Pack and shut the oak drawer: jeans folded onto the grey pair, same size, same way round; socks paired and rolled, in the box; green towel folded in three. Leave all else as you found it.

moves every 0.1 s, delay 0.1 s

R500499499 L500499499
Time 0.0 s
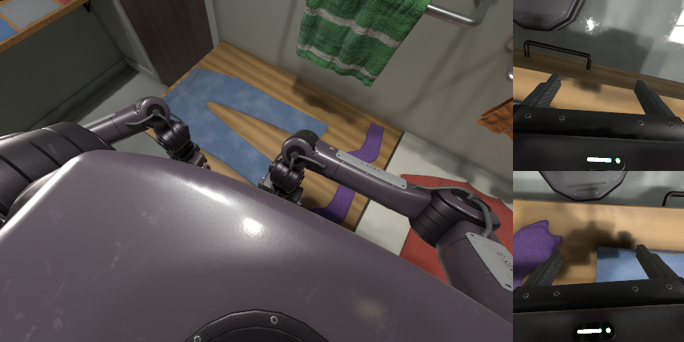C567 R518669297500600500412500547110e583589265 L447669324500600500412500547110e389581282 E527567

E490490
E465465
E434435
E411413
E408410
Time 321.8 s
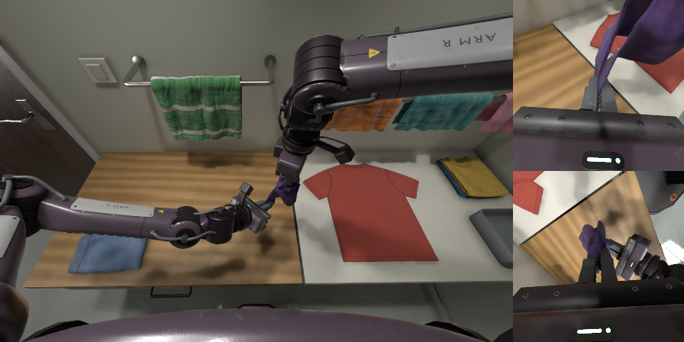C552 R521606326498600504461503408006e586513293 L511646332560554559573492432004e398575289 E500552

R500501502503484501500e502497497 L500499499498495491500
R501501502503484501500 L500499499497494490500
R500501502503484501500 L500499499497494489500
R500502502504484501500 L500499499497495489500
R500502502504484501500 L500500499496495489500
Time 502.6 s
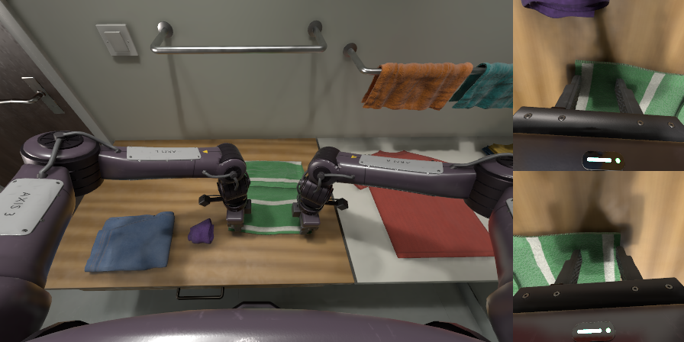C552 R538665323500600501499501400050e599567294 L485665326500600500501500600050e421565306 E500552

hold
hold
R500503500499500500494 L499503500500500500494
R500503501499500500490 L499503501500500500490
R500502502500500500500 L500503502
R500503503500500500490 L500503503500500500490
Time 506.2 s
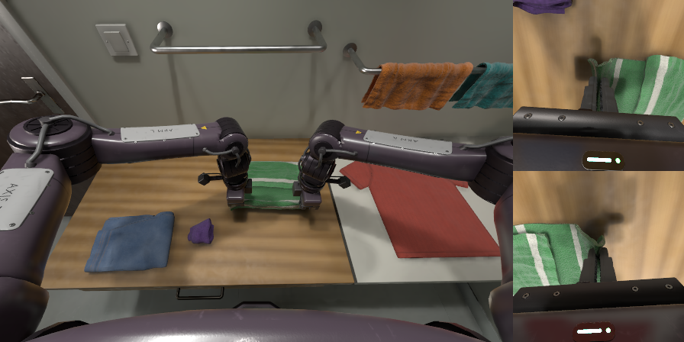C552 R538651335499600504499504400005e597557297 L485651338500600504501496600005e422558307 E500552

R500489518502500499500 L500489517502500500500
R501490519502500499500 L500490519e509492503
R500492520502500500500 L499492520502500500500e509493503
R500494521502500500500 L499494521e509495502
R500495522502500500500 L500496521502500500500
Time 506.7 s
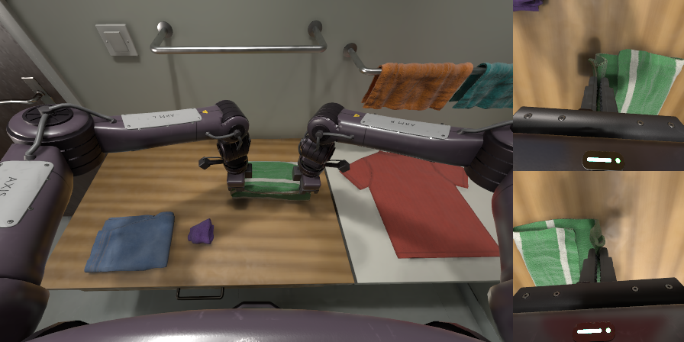C552 R538647347499600506499506400005e594555299 L486647349500600507501493600005e426554308 E500552

R500497523502499500500 L500497521502500500500
R500499522502499500500 L499499521502500500500
R500501521502500499500 L499501521502500500500
R500503520503500499500 L500503520502500500500
R500505519 L499505519502500500500
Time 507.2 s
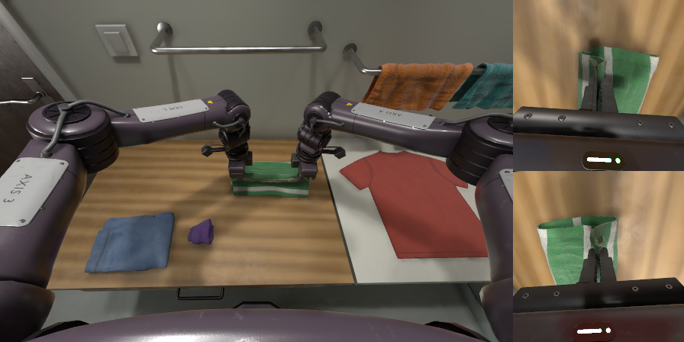C552 R538647359500600509499509400005e587555302 L486647361500600509501491600005e433555309 E500552

R500505519502500500500 L499506518502500500500
R501507517502500500500 L499508517503500500500
R501509515502500500500 L500509515
R500510513502500500500 L500510513502500500500
R500511511503500500500 L499511511502499500500
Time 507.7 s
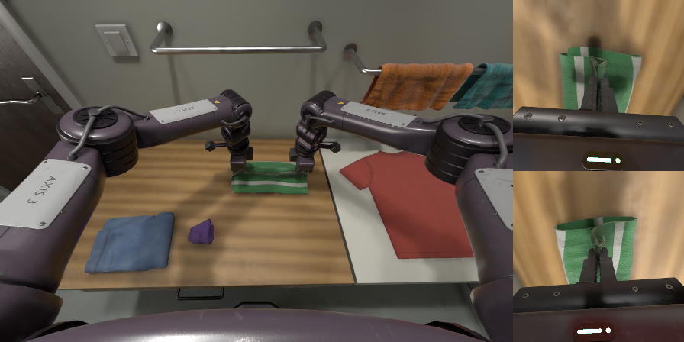C552 R539652369500599512499512401005e581558305 L486652371500599512501488599005e440558309 E500552

R500512509 L499512509502499500500
R500513507502500499500 L500513506502500500500
R500514504502500499500 L499514503502500500500
R500513502502500500500 L499513501502500500500
R500507500 L499507500502500500500
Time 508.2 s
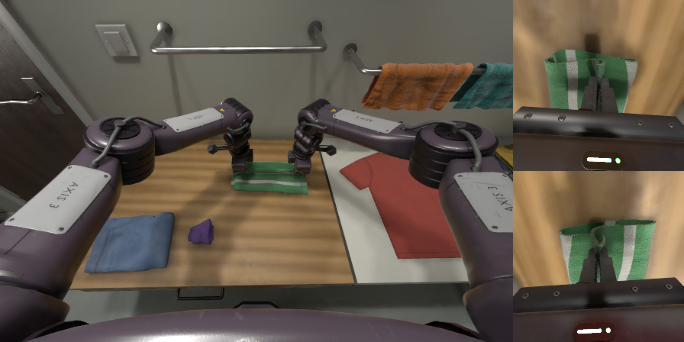C552 R539660373500599515499515401005e577562305 L486660375500599515501485599004e445562309 E500552

hold
hold
hold
hold
hold
R500499502
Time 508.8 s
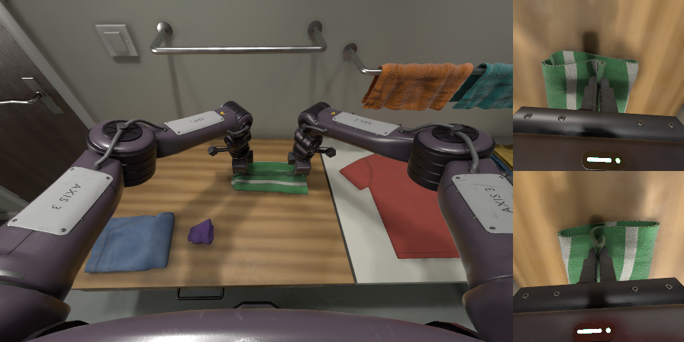C552 R539660373499599515499515401005e577562305 L486660375500599515501485599004e445563309 E500552

R500499504 L499499497
R500499505
R500499505501500500510 L499499498501500500510
R500499505502500500509 L499499500501500500509
R500498504502500499519 L499499502502500500519
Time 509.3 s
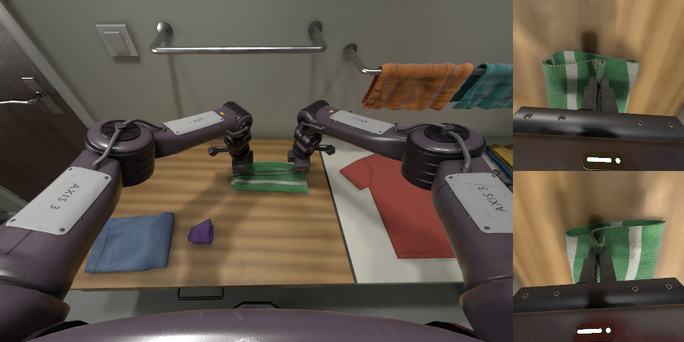C552 R539660376499599516499516401005e575562306 L486660375500599516501484599004e444563309 E500552

R500497504502500499500 L500498503
R499497504501500500520 L500497503501500500520
R499496505501500500500 L500496504501500500500
R500495506502500500533 L499495505502500500520
R499495506503500500500 L499495506503500500500
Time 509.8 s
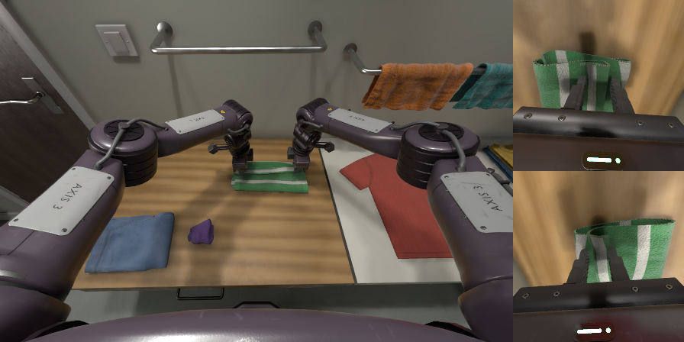C552 R539659379500598518499518402042e573562306 L486659378500598519501481598046e445562309 E500552

R500495506503500500516 L499495507503500500512
R500494507503500500500 L500495507502500500500
R500494508502500500507 L500494507502500500507
R499494508502500500500 L500494507502500500500
R499494506502500500500 L498494506502500500500
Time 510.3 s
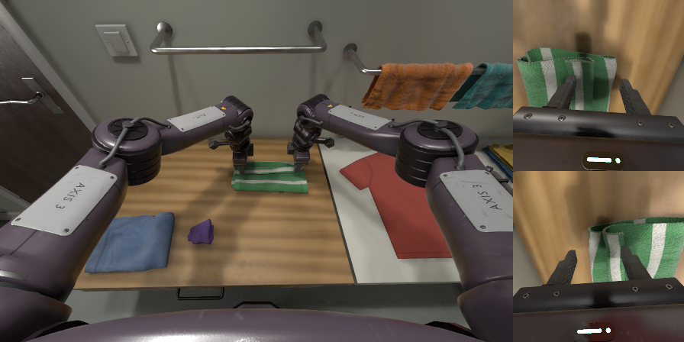C552 R539656384500597523499523403065e571561307 L486657383500597523501477597065e448562309 E500552

R500496503502500500500 L499496503502500500500
L499498499
hold
hold
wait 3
L498499497
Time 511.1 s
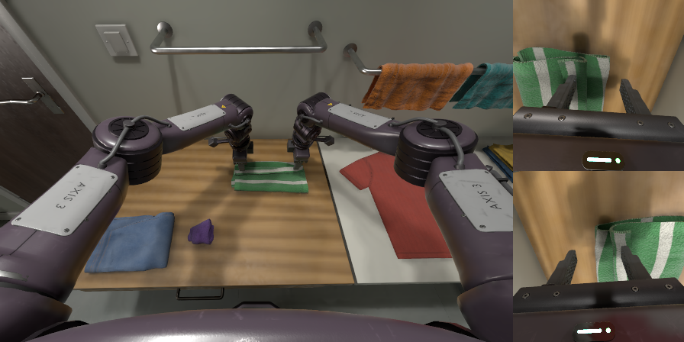C552 R539656386500597524499524403065e571561307 L486656384500597524501476597065e448561309 E500552

hold
hold
hold
R500501499501500500500 L499501498501500500500
R500503499502500500497 L499503500502500500500
R500504500502500500500 L499503501502500500500
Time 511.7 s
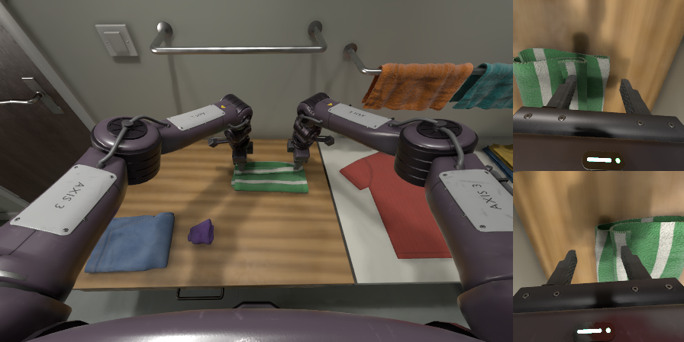C552 R539656386500597525499525403065e572562307 L486656384500597525501475597065e447562309 E500552

R500502502502500500500 L499502503502500500495
R499500504502500500500 L499500505503500500500
R499499505503500500495 L499499506503500500492
R500499505503500500500 L499499506502500500500
R500499506502500500497 L499499506502500500500
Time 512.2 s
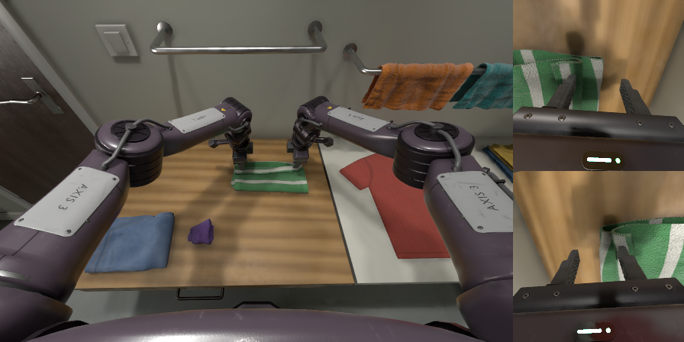C552 R539657388500596529499529404057e571563306 L486657388500596529501471596059e449563308 E500552

R500498507502500500500 L499498507503500500497
R499497506503500500497 L499497507503500500494
R499497505503500500500 L499497507503500500500
R500496505503500500500 L500496507
R500495506 L499495506502500500500
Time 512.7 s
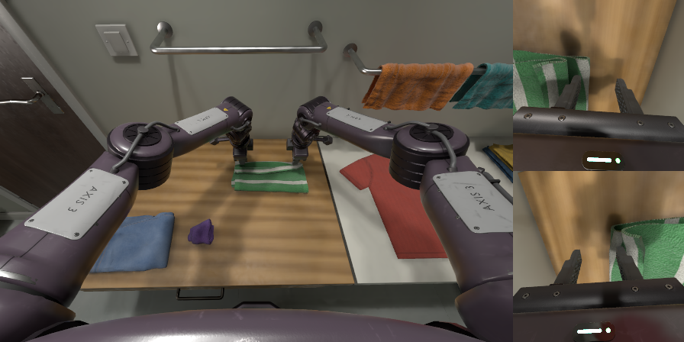C552 R539657393500594534499534406051e570563307 L486657394500594534501466594051e454564308 E500552

R501493506502500500500 L499493504503500500500
R500488503503500500500 L498488502503500500500
R499485500 L498485500502500500500
R500489498501500499500 L498489498
L499496497501500500500
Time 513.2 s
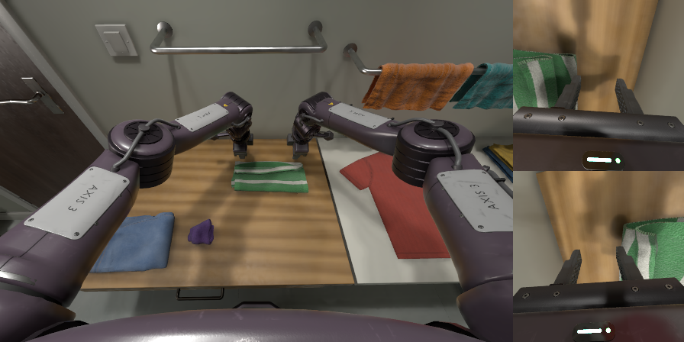C552 R539652396500593537499537407051e571561307 L486652397500593537501463593051e452562308 E500552

L499499497
hold
R499499496500500500496 L499499495500500500496
R496499484 L502499483499500500500
R493498472499500500492 L505499470498500500492e479493502
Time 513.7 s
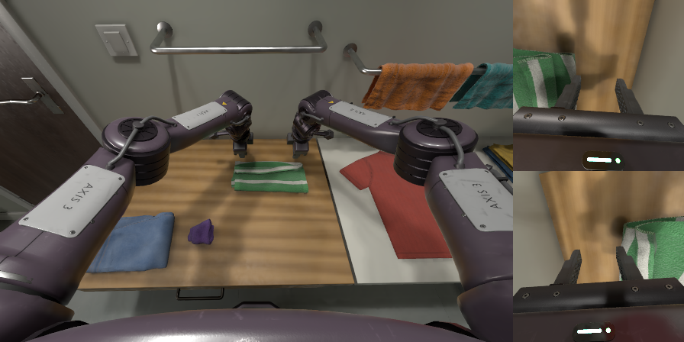C552 R538652393500593537499537407051e574560306 L487652394500593537501463593051e448561308 E500552

R491499468498500500500 L505499465e478492502
R491500469498500500496 L506500467498500500489
R492501471498500500500 L506500470
R493502473498500500497 L505501472498500500497
R493501476498500500500e505500498 L504502475498500500500
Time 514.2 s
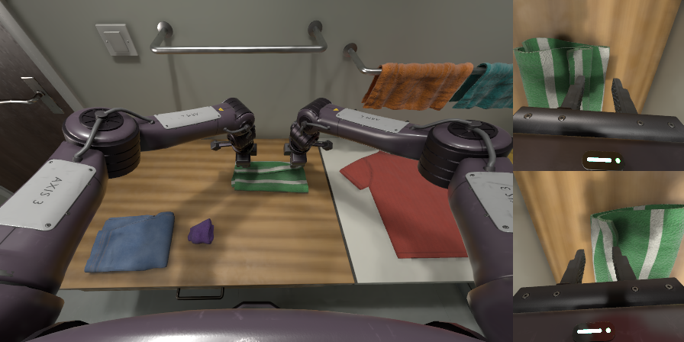C552 R534652379500594534499534406037e583560304 L490652379500594535501465594037e437557309 E500552

R494501477498500500497e503499499 L504502477497500500496
R495502480498500500500e502501499 L504502479
R495502482498500500496e500502500 L503502481498500500497
R496502485498500500500 L502502484498500500500
R497502488498500500497 L502502488498500500496
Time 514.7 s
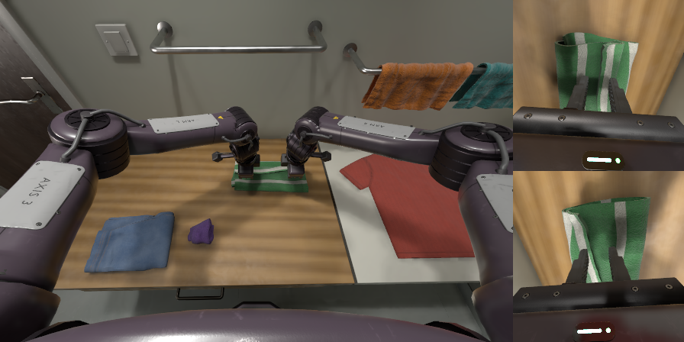C552 R531653368500595531499531405029e585559303 L492653368500595531501469595030e434558309 E500552

R498503491498500500500 L501503491498500500500
R498504494498500500500 L501504493498500500500
R499505497 L501505497
R499507499 L500507499
R500510499 L499509499
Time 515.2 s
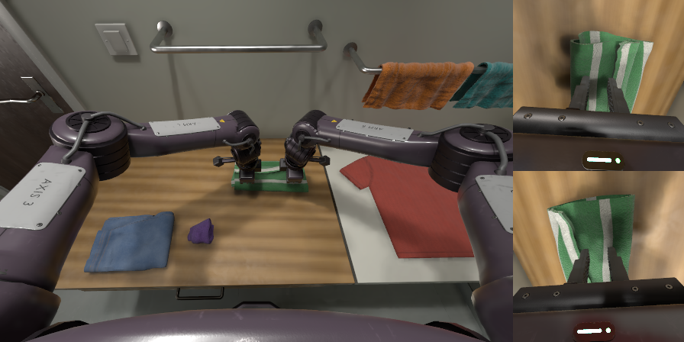C552 R531655365500596528499528404026e584561303 L493655365500596528501472596026e435559309 E500552

R500511498 L499511498
R500510499 L499511499
R499508499 L499508499
R499506499 L499506499
R500504499 L500504499
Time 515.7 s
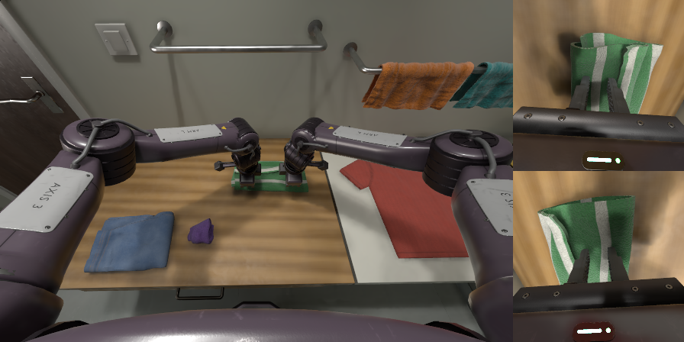C552 R530661365500596528499528404026e583564303 L492661365500596528501472596026e436562309 E500552

R500502499 L500502499
R500501499499500500506 L500502499500500499506
R500501500497500500500 L500501500497500500500
R500501502496500500513 L499501502495500500514
R500501503495500500500 L500501503495500500500
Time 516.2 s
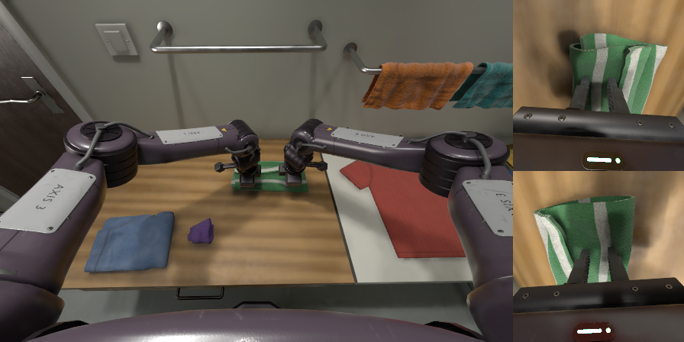C552 R531662366500597525499525403027e581564304 L493662366500597526501474597037e438563309 E500552

R499500503495500500514 L499501502495500500508
R499501503496500500500 L499501503496500500500
R499501503496500500508 L499501503496500500508
R500500504496500500500 L499501504496500500500
R500501503496500500508 L499502503496500500508
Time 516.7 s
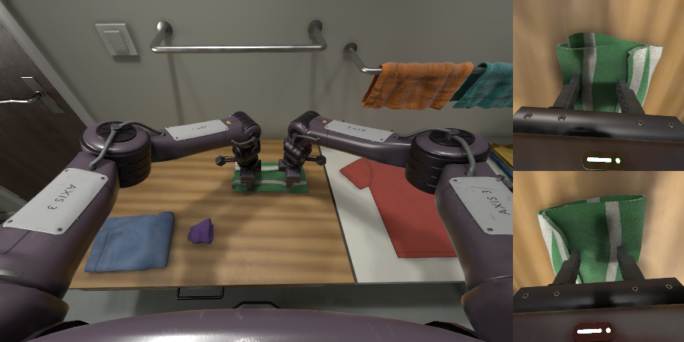C552 R530662368500599517499517401055e575564306 L493662368500599517501483599055e444564309 E500552

R500501504497500500500 L499501504
R500501503498500500508 L499501503498500500508
R499500503499500500500 L499500503498500500500
R499500503499500500508 L499501503499500500508
R500500504499500500500 L499501504499500500500
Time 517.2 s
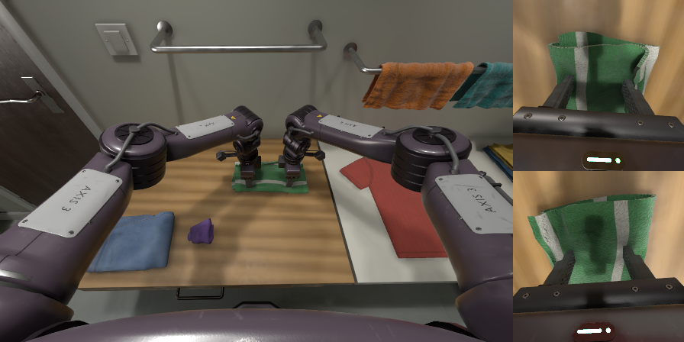C552 R530662371500599512499512401078e570564307 L493662370500599512501488599078e450564308 E500552

R500500504499500500508 L499501503499500500508
R500500504499500500500 L499501503499500500500
R500501503499500500508 L499501502499500500508
R500500503 L498500503499500500500
R500500503500500500508 L498501502499500500508
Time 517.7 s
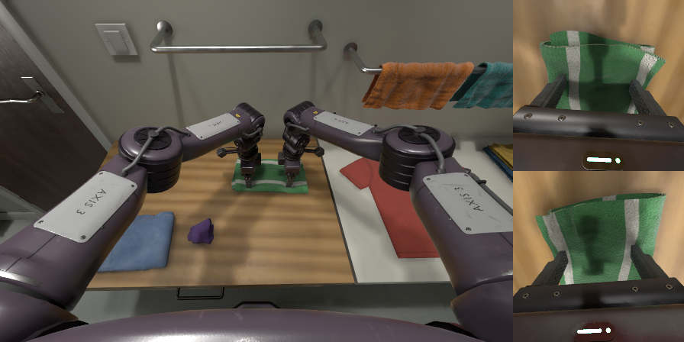C552 R530662373499600509499509400095e565565307 L493662373500600508501492600095e458566307 E500552

R500500504500500500500 L499501503
R500501503499500500507 L499501502500500501507e527506491
R500500504 L499501502e522506491
R500500503 L499500501e516508492
Le509507495
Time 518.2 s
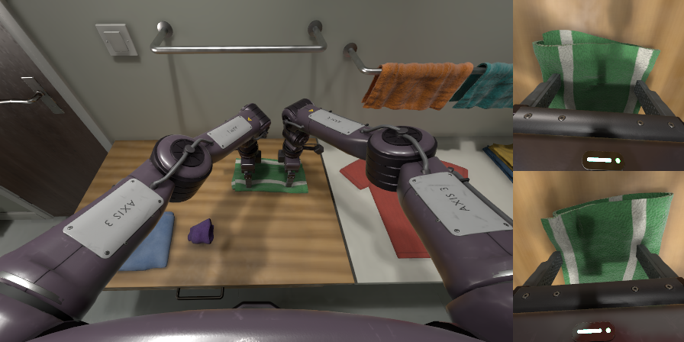C552 R530663376499600507499507400110e559565308 L493663375499600507501493600110e469568303 E500552

hold
R499500499
hold
R499499499 L498499498
R500493499 L498494498e492494505
R500487499 L498488498e485487509
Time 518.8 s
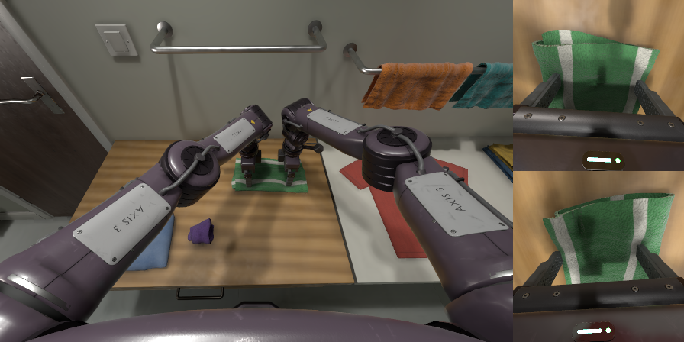C552 R530662376499600507499507400110e559565308 L493662376499600507501493600110e469568303 E500552

R500486499 L498484498e484485509
R499489497500499499495 L498483496501500499497
R498493496499494499500 L496484495502500500500
R498497495499489500490 L494485495504500500493
R498499494499487500500 L493485494506500500500
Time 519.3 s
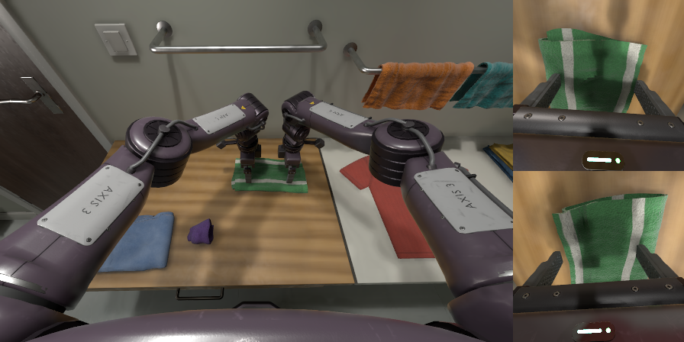C552 R530657376500600506505506400100e561562308 L492655375499600510501490600103e454558309 E500552

R497500493498486499495 L491485494506500500496
R495500492498486499500 L488486493506500500500
R495500492498486500495 L485486492506500499496
R497500492498487500500 L482486491506500500500
R497500493498487499495 L480486491506500500497
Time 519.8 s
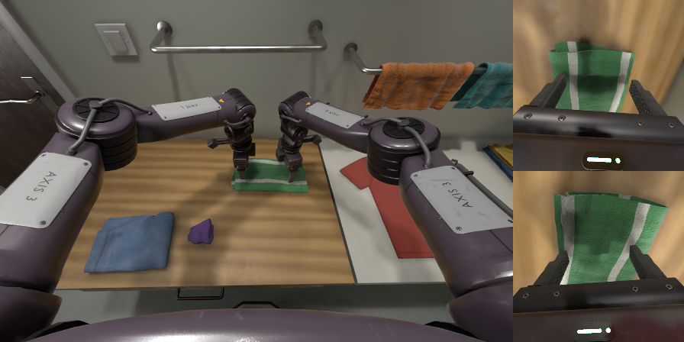C552 R528658373499600502533502406090e559561308 L485646372500597523501477597095e434551309 E500552

R498500494499486499500 L478486490506500500500
R498500495499487500500 L475486489505501500496
R500501496499493500500 L473487488505501500500
R500503497 L470487487506500500496e466489487
R500506497 L468488486506500500500
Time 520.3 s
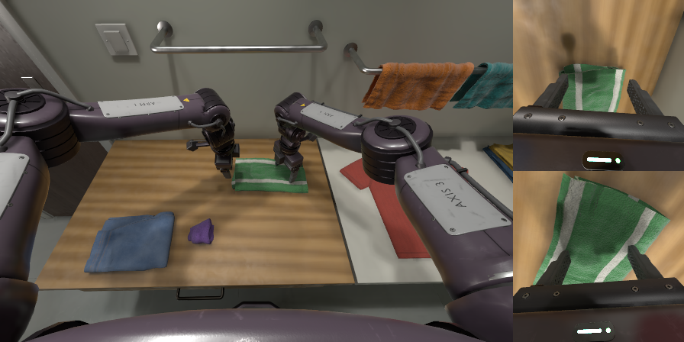C552 R527659372500600500549500413085e556561308 L473640367500595532501468595084e414546304 E500552

R501508497 L467487486506500500496
R501509497 L464487485506500500500
R501509497 L465489485505500500500
R501505497 L479493491503500500500
hold
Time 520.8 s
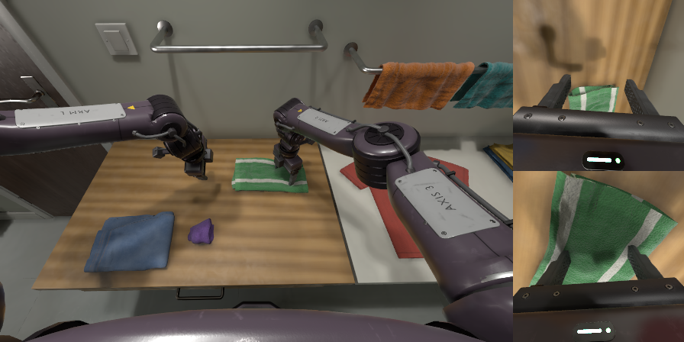C552 R527663372500600500549500413085e554564308 L455633360501591542501458591080e396543292 E500552

L501499500
hold
hold
R501501492500502500500 L500498497501500500500
R501500487500505500500 L499497496503500500500
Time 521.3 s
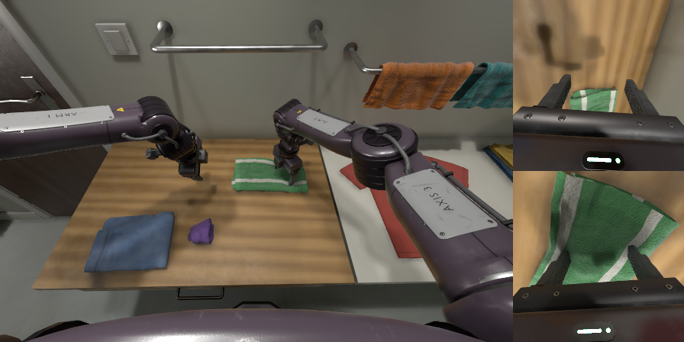C552 R527663372500600500549500413085e555564308 L454633360501591543501457591080e395543292 E500552

R502500484500508500500 L499496496504500500500
R502500483500509500500 L499495496503500500500
R501501482499509500500 L499495496503500500500
R500500481499510500500e512499498 L499496496503500500500
R500500479500510500500 L499497496503500500500
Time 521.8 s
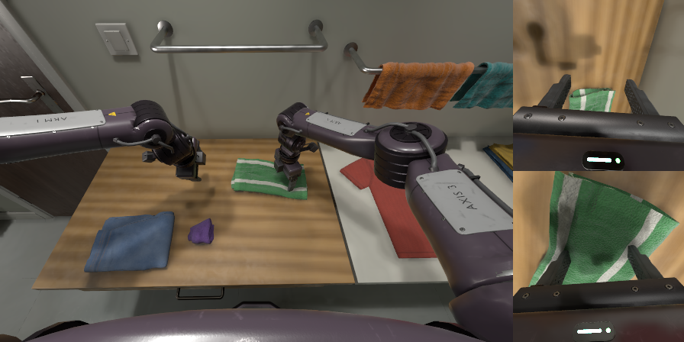C552 R527663365500600500535500406085e566563308 L453631358501588548501452588080e392543289 E500552

R500500479500511500500 L498497496503500501500
R500501478499512500500 L498496495503500501500
R500501478499512500500 L499495496504500500500
R499501477500513500500 L499496496504500500500
R499500477500512500500 L499497496503500500500
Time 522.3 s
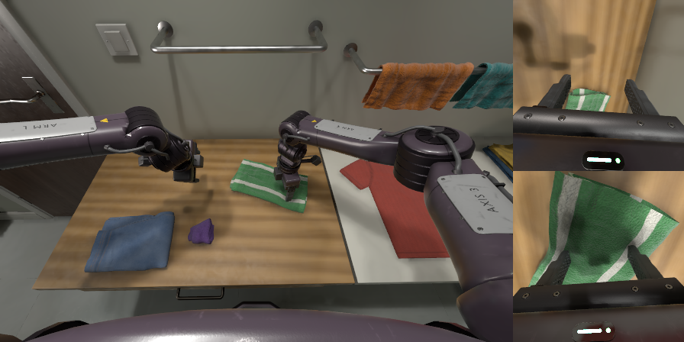C552 R526663354500600500515500401085e575565306 L452630357500585553501447584080e389543287 E500552

R500500485500508500500 L500498497
hold
hold
hold
hold
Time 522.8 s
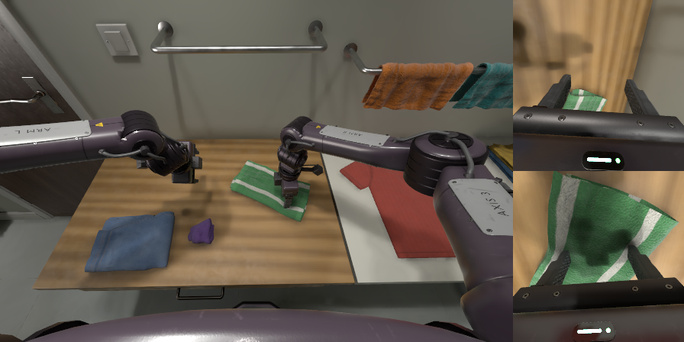C552 R526663350500600501505501400085e578565305 L451629356501584555501445584080e389543286 E500552

hold
L502499499
hold
L502499500
hold
hold
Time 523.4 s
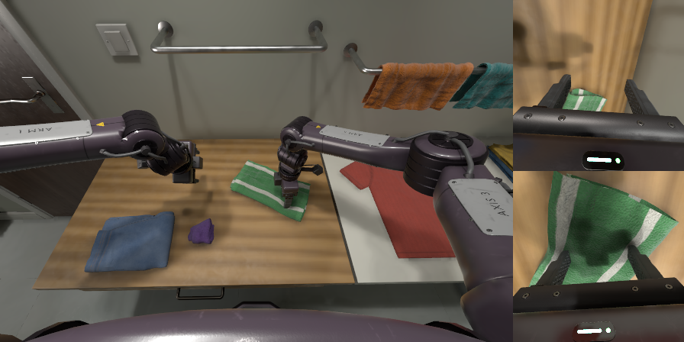C552 R526663350500600501505501400085e578565305 L452629357501584555501445584080e389543286 E500552

hold
R499501488499506501500 L499498497502500500500
R498501479499512501500 L499496496503500500500
R498500475500514500500 L499496495503500500500
R497500475500514500500 L499495496503499500500
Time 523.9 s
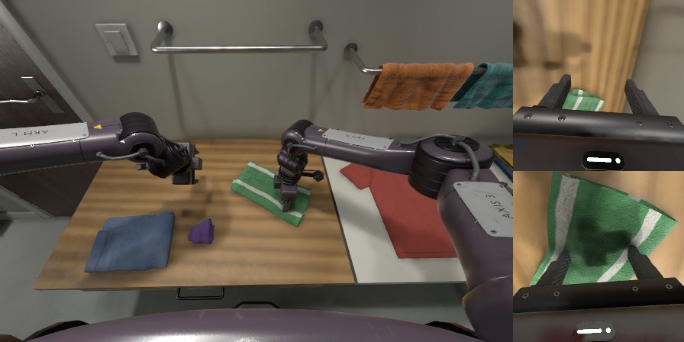C552 R525663343500600500491500400085e581567303 L451628355501582558501442582080e388543285 E500552

R497501476500514500500 L499496496503500500500
R497501476500514500500 L499496496504500500500
R496500476499515500500e503503498 L498496496504500500500
R496501476499515500500e501499500 L498496496503500500500
R496501477500514500500e502497500 L498496496503500500500
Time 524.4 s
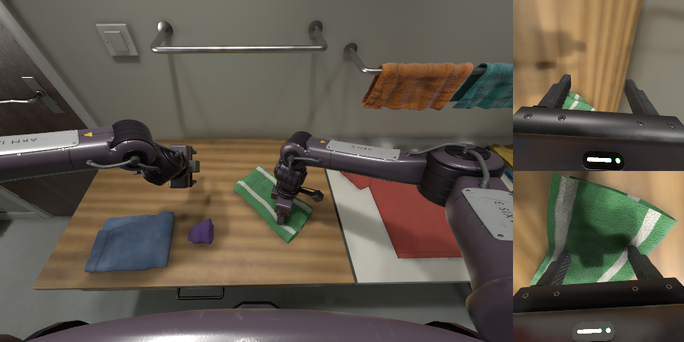C552 R522663332500600500465500406085e585569301 L450627354501578563501437578080e385544282 E500552

R496500477500514500500e500500500 L499496496503500500500
R496500477499515500500e501502499 L499496496503500500500
R495501478499514500500e500501500 L498496496503500500500
R495501479500514500500e498498501 L499497495503500500500e498498497
R495500480500513500500e498499501 L499496496504500500500
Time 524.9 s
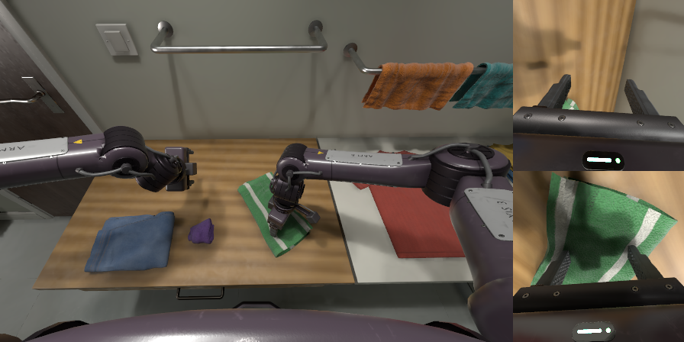C552 R519663321500600500442500419085e586568301 L449625352501574567500433574080e383544279 E500552

R496500481500513500500e498503500 L499496496504500500500
R496501481500513500500e497501501 L498496496503500500500
R495500482499512500500e496496503 L499496496503500500500
R495500484499511500500e496499502 L499496496503500501500
R496501485500511500500e497504500 L499496496503500501500
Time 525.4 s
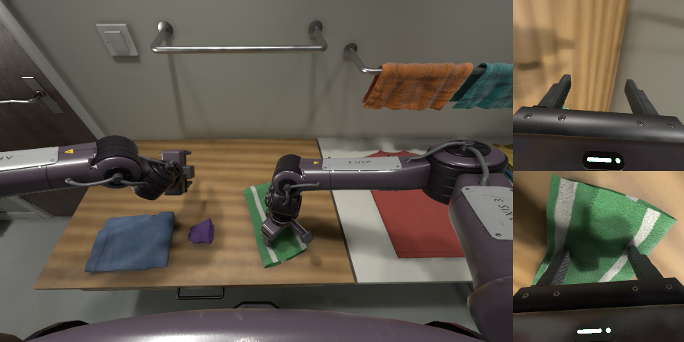C552 R517663312500600500425500434085e584567302 L448623351500570571501429570080e380544275 E500552

R496501485500510500500e498504500 L499496496504500500500
R496500486500509500500e497501501 L499496495504500500500
R497500487500509500500e496499502 L498496496503500500500
R497501489500508500500e495497503 L499496496503500500500
R498501491500507500500e497498502 L499496496503500500500
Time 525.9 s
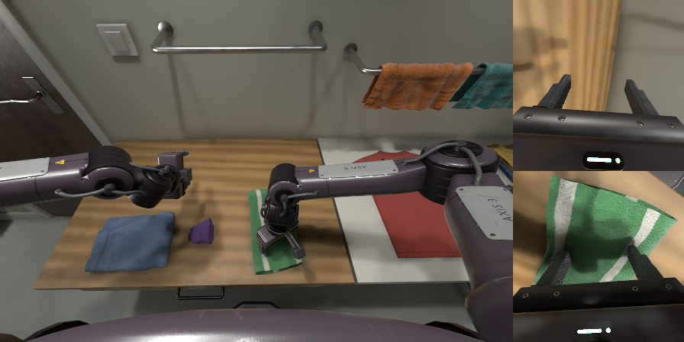C552 R514663306500600501415500448085e583567303 L447621349500565576501424565080e378545271 E500552

R499500493e498499501
Re498499501
hold
hold
R501493499
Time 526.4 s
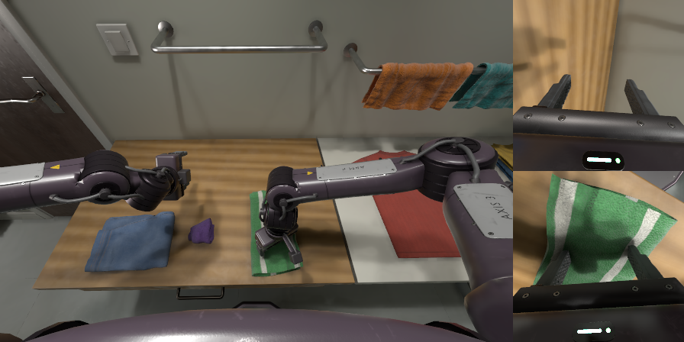C552 R514663305500600500413500450085e582567303 L447621348500564576501424564080e377545270 E500552

R501486498
R501483499e501486503
R501483499e499479505
R501485499e499484503
R501487499500500500497e499488502
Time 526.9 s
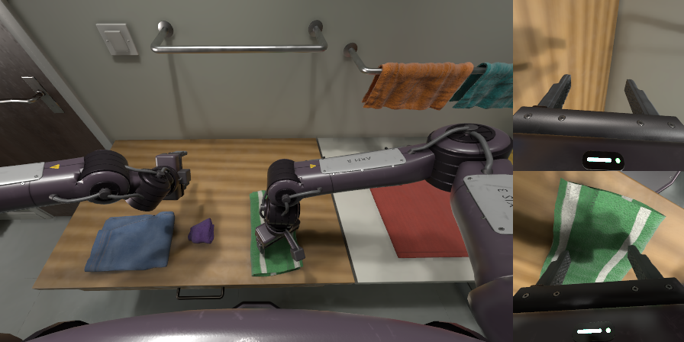C552 R514655305500600500413500450085e582560305 L447621348500564577501423564080e377545270 E500552

R501488500503496498500e494486504
R502489501507490496500e487478507
R503490502509488495496e482475507
R505491503509489494492e481476506
R507490506509489495500e486481504
